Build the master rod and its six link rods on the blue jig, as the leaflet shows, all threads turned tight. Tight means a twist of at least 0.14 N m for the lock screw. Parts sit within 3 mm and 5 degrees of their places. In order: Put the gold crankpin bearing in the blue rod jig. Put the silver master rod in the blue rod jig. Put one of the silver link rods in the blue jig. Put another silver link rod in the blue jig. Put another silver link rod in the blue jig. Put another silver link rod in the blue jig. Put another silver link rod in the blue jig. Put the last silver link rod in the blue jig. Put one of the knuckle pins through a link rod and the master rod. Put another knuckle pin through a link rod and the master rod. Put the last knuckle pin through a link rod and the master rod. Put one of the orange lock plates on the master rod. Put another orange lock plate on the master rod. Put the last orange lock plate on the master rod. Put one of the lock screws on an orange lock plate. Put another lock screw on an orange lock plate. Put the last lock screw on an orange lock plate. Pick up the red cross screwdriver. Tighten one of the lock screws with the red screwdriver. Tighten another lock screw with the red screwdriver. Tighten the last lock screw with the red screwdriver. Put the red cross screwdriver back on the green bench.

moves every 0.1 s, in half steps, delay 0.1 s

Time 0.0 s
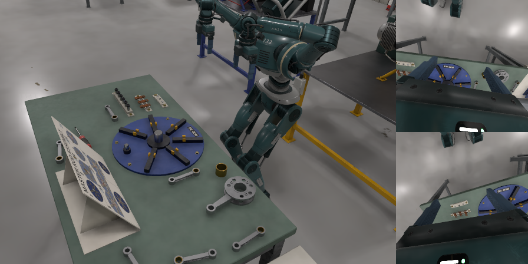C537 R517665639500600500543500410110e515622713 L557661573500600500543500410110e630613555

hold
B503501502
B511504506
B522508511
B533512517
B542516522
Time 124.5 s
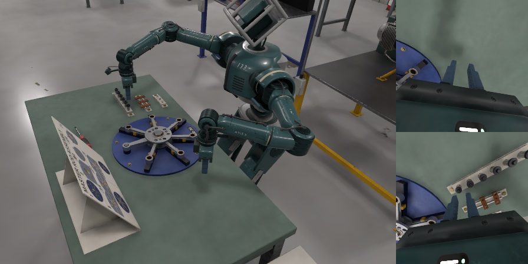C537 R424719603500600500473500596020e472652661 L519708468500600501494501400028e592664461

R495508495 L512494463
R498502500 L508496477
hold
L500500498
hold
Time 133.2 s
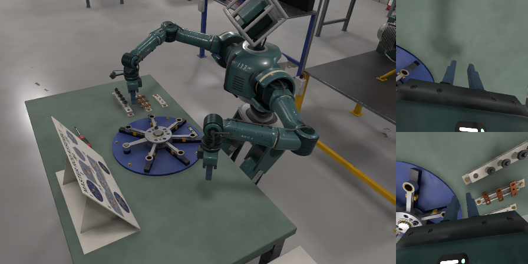C537 R431718594501600500473501596020e472650656 L521707461500600500494500400028e596664461

R445506571
R457514554
R473516532
R487516516
R495510505
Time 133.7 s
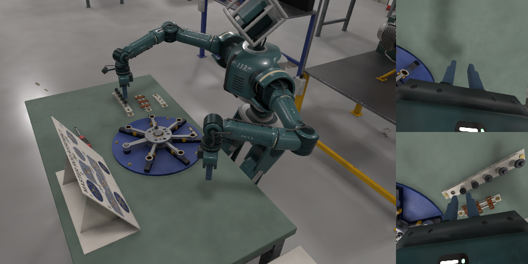C537 R420721609500600500473500596020e472653661 L521707461500600500494500400028e596664461

R498502502
hold
hold
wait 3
R500516500
R500530500
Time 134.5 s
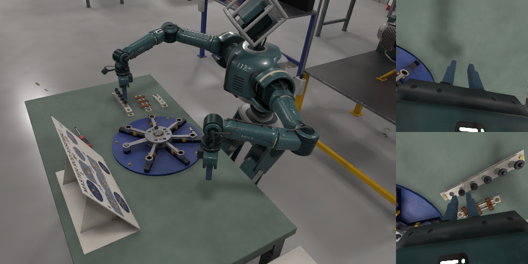C537 R419721609500600500473500596020e472653661 L521707461500600500494500400028e596664461

R500532500
R500524498
hold
R500504500
R500500500500500500480
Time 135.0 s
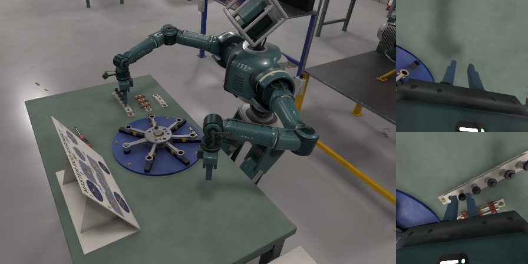C537 R419728609500600500473500596020e472656661 L521707461500600500494500400028e596664461

hold
R500500500
hold
hold
hold
R500476500
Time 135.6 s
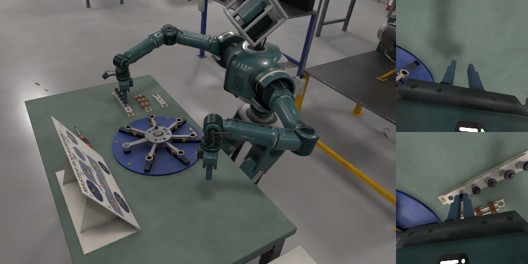C537 R419728609500600500473500596008e472656661 L521707461500600500494500400028e596664461

R502450498
R505426491
R513416480
R530426448
R549450416
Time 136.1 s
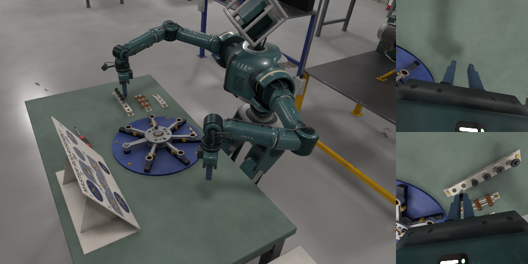C537 R421713607500600500473500596008e473650661 L521707461500600500494500400028e596664461

R560474400500500500500
R562492396e498482443
R563498394e500486435
R563500392e501492425
R563502392e505496424
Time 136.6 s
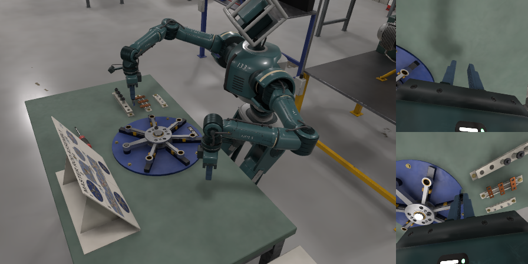C537 R436706581500600500473500596008e472644647 L521707461500600500494500400028e595664461

R563500394e510496421
R562500396498500500500
R557504403
R546514424
R535524445
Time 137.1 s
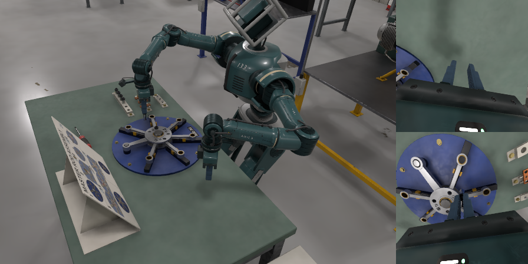C537 R453707553500600500473500596008e476644625 L521707461500600500494500400028e596664461

R519526468
R506522489
R500512498
R500504500
hold
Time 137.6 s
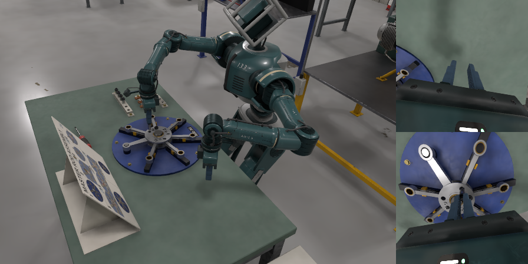C537 R458712545500600500473500596008e477647617 L521707461500600500494500400028e596664461

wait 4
R500502500
R500506500
R500508500
R500510500
R500510500
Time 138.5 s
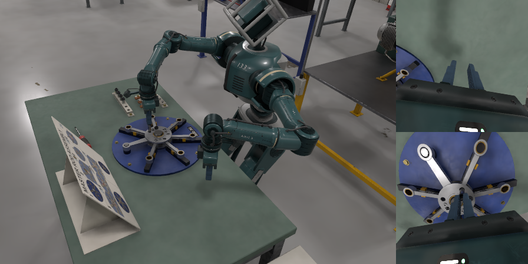C537 R458714545500600500473500596008e477648617 L521707461500600500494500400028e596664461

R500512500
R500512500
R500512500
R500512500
R500510500
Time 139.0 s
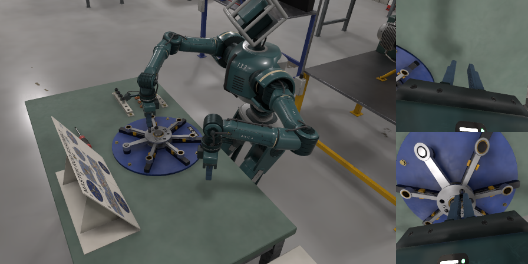C537 R458717545500600500473500596008e477650617 L521707461500600500494500400028e596664461

R500510500
R500510500
R500510500
R500510500
R500512500
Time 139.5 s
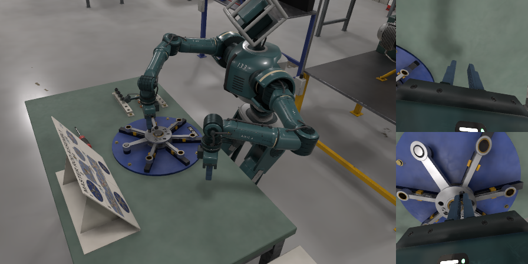C537 R458720545500600500473500596008e476651617 L521707461500600500494500400028e596664461

R500512500
R500512500
R500510500
R500510500
R500508500
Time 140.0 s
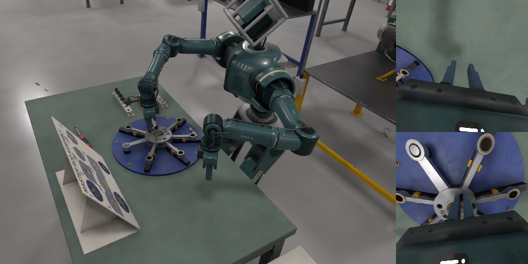C537 R458723545500600500473500596008e476653617 L521707461500600500494500400028e596664461

hold
R500500500
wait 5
R500500500500500500512
hold
hold
hold
